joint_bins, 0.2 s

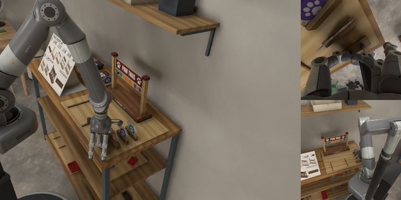R joints 29 32 -18 130 21 24 78, 336 -286 40, 0 0 -100, -90 -43 0, 0, tips 0 -11 157, 30 101 174, 0 9 159, -30 100 174. Torso joints 828. Base. Camera -377 -842 937, 75 33 -57, 47 -88 10

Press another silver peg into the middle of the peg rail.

124 123 124 129 124 133 129 0 128 128 128 128 127 128 128 128 128 128 127 128 128 128 128 128
